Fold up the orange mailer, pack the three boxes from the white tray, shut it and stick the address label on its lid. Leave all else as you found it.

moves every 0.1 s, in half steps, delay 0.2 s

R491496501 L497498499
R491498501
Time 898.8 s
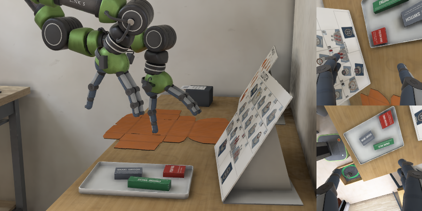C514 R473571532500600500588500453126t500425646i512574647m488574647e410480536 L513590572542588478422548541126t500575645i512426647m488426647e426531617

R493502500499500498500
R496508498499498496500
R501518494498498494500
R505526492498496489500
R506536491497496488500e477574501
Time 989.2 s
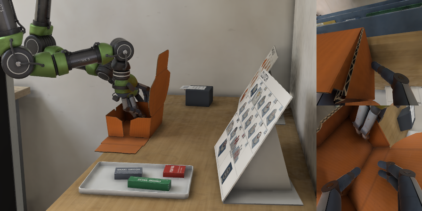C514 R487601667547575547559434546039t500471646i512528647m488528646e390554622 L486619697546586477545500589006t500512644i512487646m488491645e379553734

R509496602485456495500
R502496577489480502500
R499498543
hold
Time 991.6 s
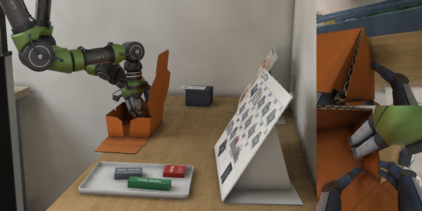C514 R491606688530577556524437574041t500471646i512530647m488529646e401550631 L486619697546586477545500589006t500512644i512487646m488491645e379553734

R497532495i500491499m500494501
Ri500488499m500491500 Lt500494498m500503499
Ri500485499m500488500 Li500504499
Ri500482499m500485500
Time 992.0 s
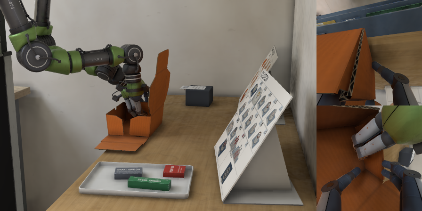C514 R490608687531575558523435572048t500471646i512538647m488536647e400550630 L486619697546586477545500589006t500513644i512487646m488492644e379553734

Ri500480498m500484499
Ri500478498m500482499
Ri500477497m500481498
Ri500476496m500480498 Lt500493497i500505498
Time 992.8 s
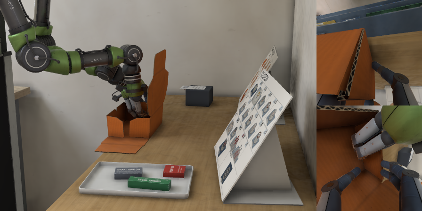C514 R491607687532575559523434572043t500471646i512532647m488531647e400550630 L486619697546586477545500589005t500512644i512487646m488492645e379553734

R498474504i500480495 L499500498m500515493
Rm500489497
Ri500491497m500506501
R497494499i500510502m500513502
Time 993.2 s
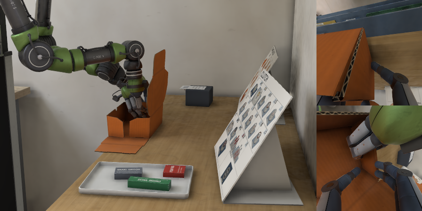C514 R491604688531577556524436573028t500471646i512518645m488516645e401550631 L486619697546586477545501589004t500510643i512487646m488492644e379553734

Ri500516504m500514502
Ri500517504
hold
R499496498t500497500i500508501m500505500 Lt500487494i500512495m500510495
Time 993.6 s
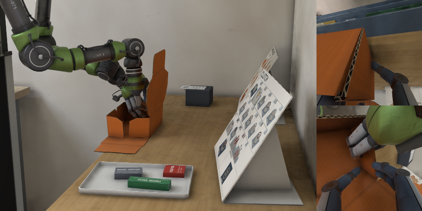C514 R491603688530577556525437574031t500471646i512517644m488523646e401550631 L486619697546586477545501589004t500511643i512487646m488492644e379553734

R500482493t500488500i500514500m500513500 L497498499t500496499i500504499m500503499
R501464487t500487500i500514500m500514500 Lt500501500i500499500m500499500
R503440475 L500496500t500502500i500498500m500498500
R499426462m500505500 L500496500t500503500i500497500m500497500
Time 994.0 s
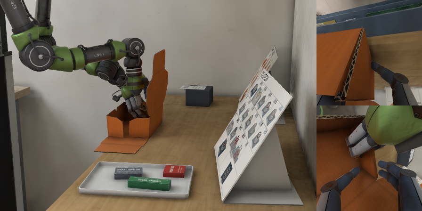C514 R491602688530578556525437574051t500465646i512533647m488533646e401550631 L486619697546586477545501589005t500511644i512487647m488491645e379553734

R486422442 L499492498t500504500i500495500m500495500
R473430422 L496482501t500513501i500489500m500487501
R454450399 L483464506t500511501
R440470382 L468442513i500494500m500490501
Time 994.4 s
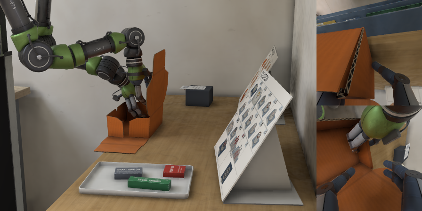C514 R491592683530577556525437574065t500458646i512541647m488541646e401550629 L487619697546586477545500589011t500515644i512483647m488488645e379553734

R429486372 L455422519m500495501
R424496368 L451410524496496501500
R428500370 L466412529479478509500t500501501
R438508378 L484424527460458519500
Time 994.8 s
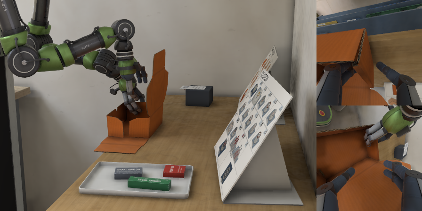C514 R483585665530577556525437574065t500458646i512541647m488541646e390553622 L483611699546586477545500589032t500525645i512475647m488476646e374552736

R454522411506502498500 L494446506450444530500
R467536442513504494500 L494466483447440537500
R475546469517504494500 L494480458448438541500
R477548479519504492500 L497486444450436540500
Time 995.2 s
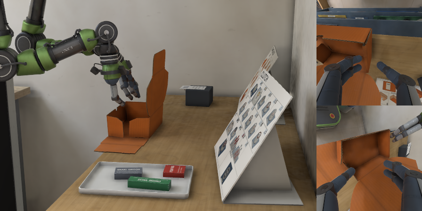C514 R471587643531576557525436572065t500458646i512541647m488541646e374555616 L478597702543585469522524595034t500526646i512475647m488475647e372551734

R477548484521502491500 L509494440453432538500
R479548485521502491500 L516502440457428533500
R480546487521502491500 L527514442459424529500
R481546489521502491500 L533526445463422527500
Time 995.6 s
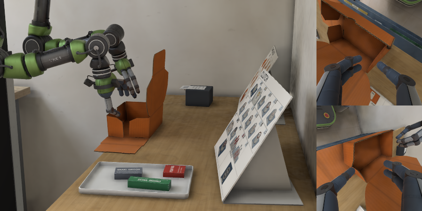C514 R468595640535568565523427564065t500458646i512541647m488541646e366555616 L479595693538583459479550584034t500526646i512475647m488475647e382554729

R484542494520500490500 L541546449465424527500
R486540497520496490500 L545564452470430531500
R488536500517496489500 L542582458477444534500
R490532499517496489500 L538584466483460533500
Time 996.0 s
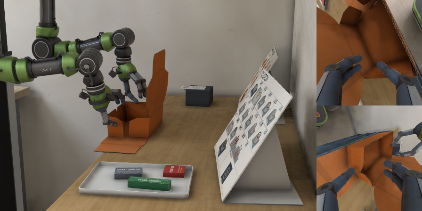C514 R466602638538558572519419555065t500458646i512541647m488541646e361555618 L485600684543581460440559554034t500526646i512475647m488475647e392555726

R493522500 L523562480490478521500
hold
hold
L497500499
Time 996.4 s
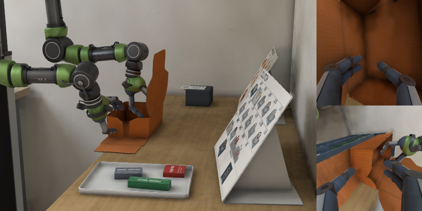C514 R465607638539549578514413548065t500458646i512541647m488541646e360554618 L491613678539584462421552533034t500526646i512475647m488475647e402555722

hold
hold
hold
hold
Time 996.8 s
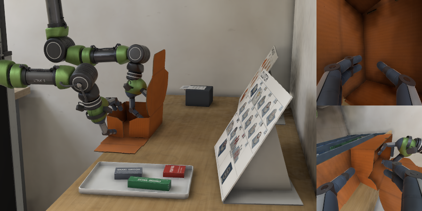C514 R464607638540549578513413548065t500458646i512541647m488541646e360554618 L491613678539584461420551532034t500526646i512475647m488475647e402555722

R499498503
hold
hold
R498500501
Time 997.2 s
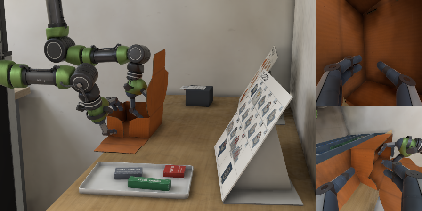C514 R464607638540549578513413548065t500458646i512541647m488541646e360554618 L491613678539584461420551532034t500526646i512475647m488475647e402555722

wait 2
L498500501500498500500
L499514503498490501500
L501528504499482503500
L501532504499484503500
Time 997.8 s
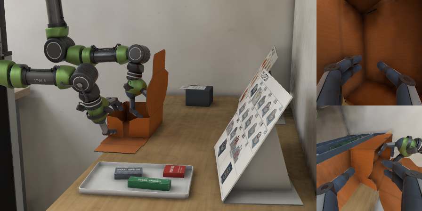C514 R464607639540549578513413548065t500458646i512541647m488541646e360554618 L491613678539584461420551532034t500526646i512475647m488475647e402555722

R499500503 L499524503
R510500512501488494500 L498516501
R521502525502476489500 L498512501t500501500
R527504537504466483500 L500512500t500503500
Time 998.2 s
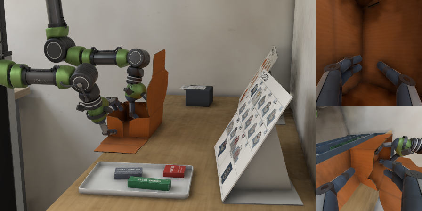C514 R464607639540549578513413548065t500458646i512541647m488541646e360554618 L491618679540584464417550525033t500525645i512475647m488475647e402555722

R524510549504462483500
R517514556506462487500 Lt500506502
R510514563506466491500 Lt500507502
R499516568505474504500 L503506501499500498500t500508503
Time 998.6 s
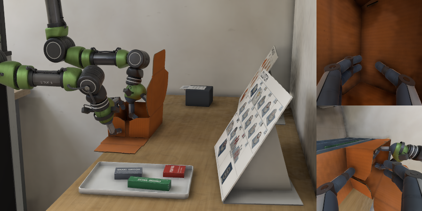C514 R468608645528545585497412547065t500458646i512541647m488541646e368555617 L491618679540584464417550525030t500522644i512475647m488475647e402555722

R491516568501484516500 Lt500508503
R484512560500494529500 Lt500509503
R483506547498500534500 L500508500t500509503
R486502530499502527500 Lt500510503
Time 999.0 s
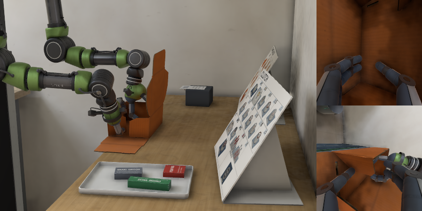C514 R468611655516543589491411544065t500458645i512541647m488541646e373555616 L491618679540584464417550525031t500523644i512475647m488475647e402555722

R494500513
R503500491500498493500 L500510500t500511503
R512496471501498473500
R516490447502502466500 Lt500511503
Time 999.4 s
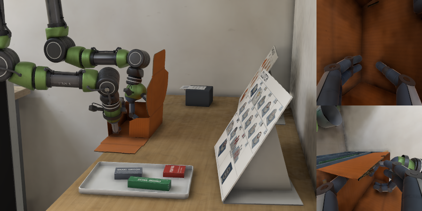C514 R466612661509545589505411545066t500458645i512541647m488541646e377555616 L491618679540584464417550525031t500524645i512475647m488475647e402555722

R514484429499512469500 Lt500512503
R508480421496524483500
R497482426494532499500 Lt500513503
R495486448494526506500
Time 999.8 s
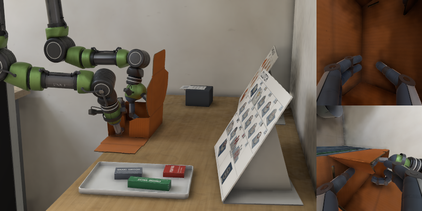C514 R468610652519543588492411545066t500458645i512541647m488541646e371555616 L491618679540584464417550525032t500524645i512475647m488475647e402555722

Lt500513503
Lt500514503
R500500500500502500500
R500500500 Lt500514503
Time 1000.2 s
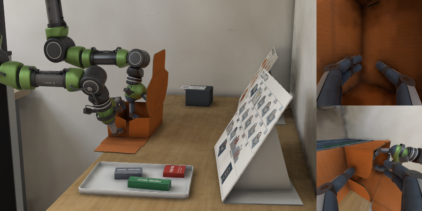C514 R468608644529545584499412548066t500458645i512541647m488541646e367555617 L491618679540584464417550525032t500524645i512475647m488475647e402555722

Lt500514503
hold
R496492486 Lt500515503
R488478463
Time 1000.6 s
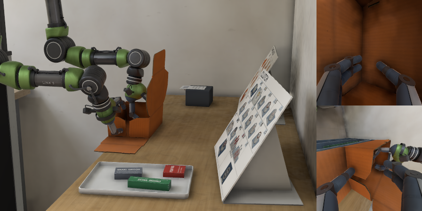C514 R468608644530545584499412548066t500458645i512541647m488541646e367555617 L491618679540584464417550525032t500525645i512475647m488475647e402555722

R468480447507504503500
R444494446518512510500
R427512454527518516500 Lt500515502
R423520462532522520500 Lt500516502
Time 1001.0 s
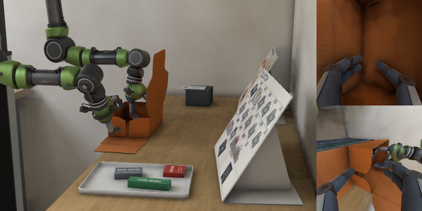C514 R464605637531543585502411545066t500458645i512541647m488541646e364555619 L491618679540584464417550525033t500525646i512475647m488475647e402555722

R429530468534522519500
R434542471535522518500
R446560475533522507500
R458576480531522492500
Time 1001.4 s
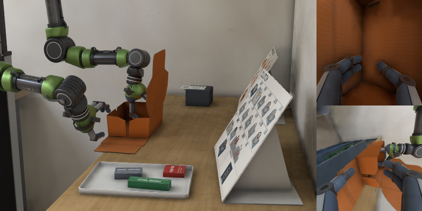C514 R452609631538530587516405526066t500458645i512541647m488541646e358554623 L491617679541584464417551525033t500526645i512475647m488475647e402555722

R470588486525524479500
R476592492518526472500 Lt500516502
R480590499510532475500
R482586502504536481500
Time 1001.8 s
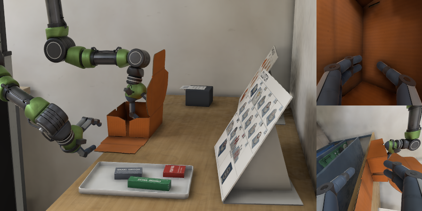C514 R446622628551512585510401508066t500458645i512541647m488541646e360554626 L491617679541584464417551525033t500526645i512475647m488475647e402555722

R485582507501540490500
R490576507497542499500
R510558505502538499500
R540534500512528490500
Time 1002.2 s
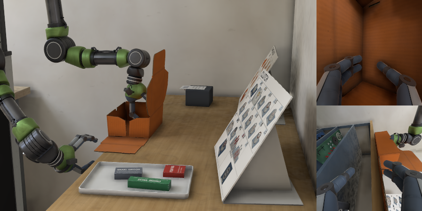C514 R444636628569505572503400504066t500458645i512541647m488541646e360554627 L491617679541584464417551525034t500526645i512475647m488475647e402555722

R564512496519516478500
R572496494521504470500
R560474497518490472500
R540450500514476477500
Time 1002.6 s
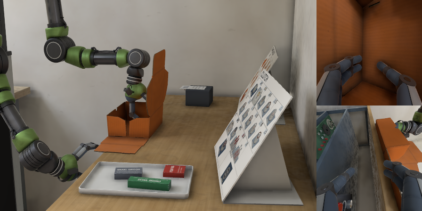C514 R452640628577492563494400496066t500458645i512541647m488541646e368555619 L491617679541584464418551525034t500526645i512475647m488475647e402555722

R526434507514466489500 Lt500516503
R516430514516464502500m500501500
R510428508514466517500
R502424496504470528500
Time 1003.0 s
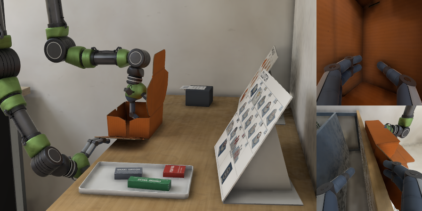C514 R457631629565480573486402485064t500458645i512539646m488540646e376555614 L492617679541584464417551525034t500526645i512475647m488475647e402555722

R497420485493478533500i500505500
R497418481481484534500
R506416487473484525500i500506500
R518412495470480512500i500506500
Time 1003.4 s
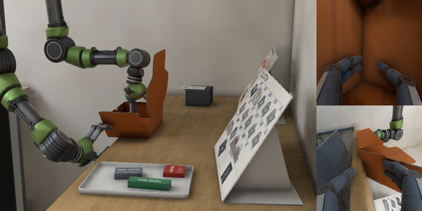C514 R457618627557491582505401486064t500458645i512538646m488541646e369555619 L492617679541584464417551525034t500526646i512475647m488475647e402555722

R532424505469474501500i500506501
R542446513471470495500
R548468519470468494500
R550484522467468497500 Lt500517502
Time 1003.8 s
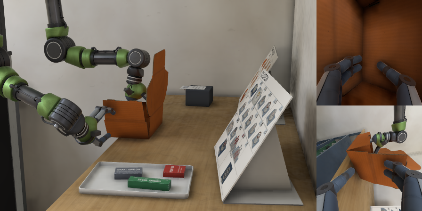C514 R461606627546509589511401505067t500458645i512543647m488541646e367555620 L491617679541584464417551525034t500526646i512475647m488475647e402555722

R547494524466472503500i500501500
R544500524462474508500i500499500
R540504524461478509500
R534506523457482511500i500498500
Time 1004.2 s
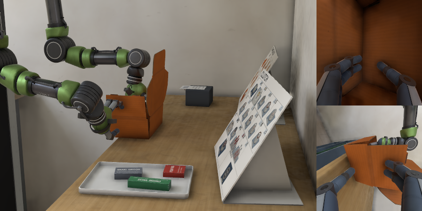C514 R468605631532524592508403522067t500458645i512544647m488541646e373555616 L492617679541584464417551525034t500526645i512475647m488475647e402555722

R525506524457488511500
R518500524455492512500i500498500
R509498525455496512500
R507496522454500511500i500498500
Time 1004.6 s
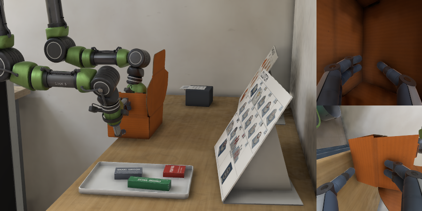C514 R473606635520550585511413548067t500458645i512543647m488541646e380555615 L492617679541584464417551525034t500526645i512475647m488475647e402555722

R505500518454502511500i500498500
R504502517454502511500
R504506517454500511500i500497500
R503510515454500511500
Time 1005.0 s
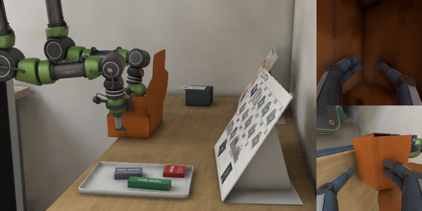C514 R474606637516568571515427566066t500458645i512542647m488541646e381555615 L492617679541584464418551525034t500526645i512475647m488475647e402555722

R505514523456500509500
R507516533461500509500
R511518550465500508500m500500501
R511520562469500508500
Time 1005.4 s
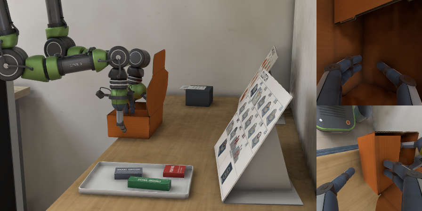C514 R475608640512586550519449584066t500458645i512541646m488541646e386554618 L492617679541584464417551525034t500526645i512475647m488475647e402555722

R510516556477500505500
R507510536
Lt500516503
hold
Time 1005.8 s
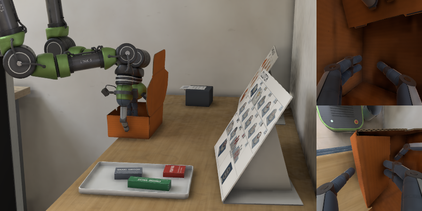C514 R476610648509592537520462590066t500458645i512540646m488541647e391553621 L492617679541584464417551525034t500526645i512475647m488475647e402555722

hold
R496516498487500499500t500504500i500496500m500497499
R493530497473502496500t500506499i500495500m500495499
R490536495464502492500t500506499 Lt500516502
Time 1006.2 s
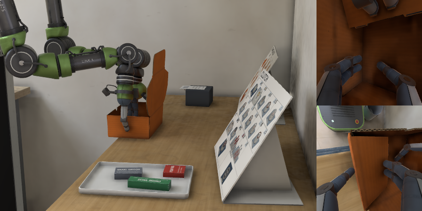C514 R476611648509593536520463590066t500458645i512540646m488541647e392553622 L492617679541584464417551525034t500526646i512475647m488475647e402555722

R488532493465502490500t500506500i500495500m500495500
R488524489469502489500t500505500i500494500m500495500
R489518486472502487500t500505500i500494500m500495500
R489512486481502486500t500504500i500493500m500495500
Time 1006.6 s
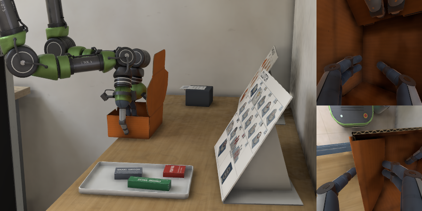C514 R475616647513597519520479596054t500465645i512537646m488536646e391553623 L492617679541584464417551525034t500526646i512475647m488475647e402555722

R491508489t500504500i500493500m500495500
Rt500504500
Rt500504499i500493499m500495499
Rt500505499i500492499m500495499
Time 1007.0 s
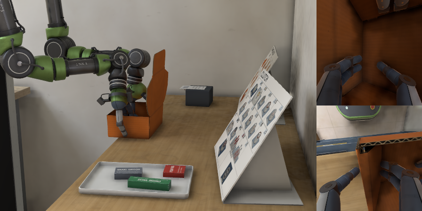C514 R474618645520598509520487597045t500470645i512532647m488531646e388554623 L492617679541584464417551525034t500526646i512475647m488475647e402555722

Rt500506499i500491499m500494499 L500500500
Rt500506499i500491498m500494499
Rt500506499i500491498m500494499 Lt500516502
Rt500506499i500491498m500493499 Lm500499500
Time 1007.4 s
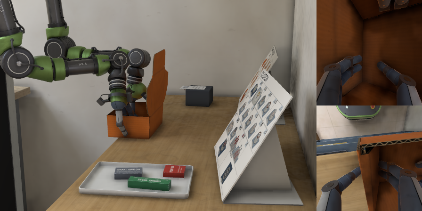C514 R474618645520598509520487597034t500476644i512528647m488527646e387554623 L492617679541584464417551525035t500528646i512475647m488475647e402555722

Rt500506499i500491499m500493499 Lt500512501
Rt500507498i500491498m500493499 Lt500511501m500497500
Rt500508498i500491498m500493499 L492508503t500510501
R495498496501500494500t500509498i500490498m500493499 L489518502t500509501
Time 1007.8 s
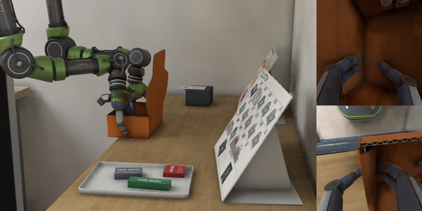C514 R474618645520598509520487597024t500480643i512522646m488521645e387554623 L492617678541584464418551525037t500531646i512475647m488477646e402555722

R492498491505498492500t500510497i500489497m500492498 L488526503t500508501m500497501
R491498489512496490500t500511496i500488497m500491498 L488526503t500508501
R492500488521494491500t500512496i500487496m500489497 Lt500509502m500500501
R493500490528494491500i500485495m500488496 Lm500501500
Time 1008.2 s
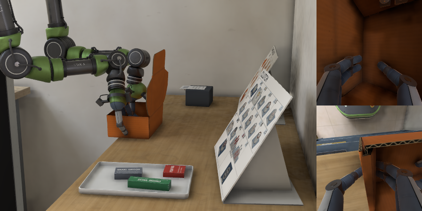C514 R473618644523597511519484597021t500483643i512522646m488521646e384554621 L491618679541584464417551525034t500525645i512475647m488474647e402555722

R493500490531494492500t500511496i500483495m500486496 Lt500513503
R493496490532496494500t500511496i500482494m500485495 Lt500515503
R495492492533498493500i500481493 L498516501500500500500
R495490492535498492500t500513495i500481493m500483494 Lt500516504
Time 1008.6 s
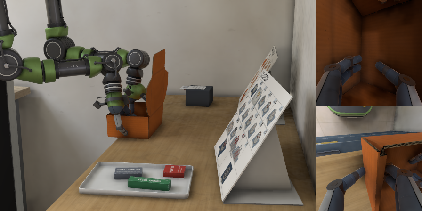C514 R473618644527593525515470594019t500485643i512522647m488521647e380555619 L491618679540584464417550525031t500523644i512475647m488474647e402555722

R496488493533500493500t500514495i500482494m500484494 Lt500517504
R497490495527500494500t500515494i500484494
R498490497517500496500t500516493i500485494m500486494 Lt500518504
Rt500516493m500487495 Lt500519504
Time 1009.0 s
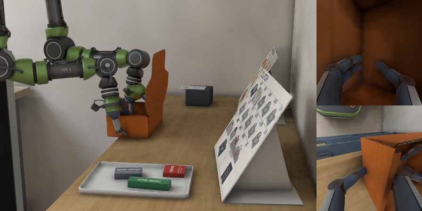C514 R472617643530585543513451586006t500488642i512511645m488512645e374555616 L491618679540584464417550525031t500523645i512475647m488474647e402555722

hold
Lt500520504
Lt500520503
Lt500521503
hold
R501494502494498502500 Lt500521503
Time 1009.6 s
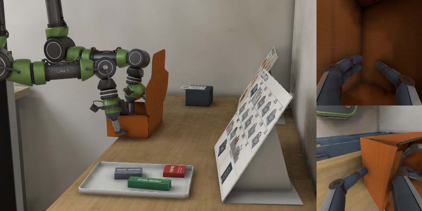C514 R472617643531584546513449585006t500488643i512511645m488512645e373555616 L491618679540584464417550525032t500524645i512475647m488474647e402555722

R502498503479498504500 Lt500522503
R502498506465498508500t500517493i500487495m500486494
R502500506458500508500 Lt500522503
R503500508456500509500 Lt500522503
R503504508456500509500 Lt500523503
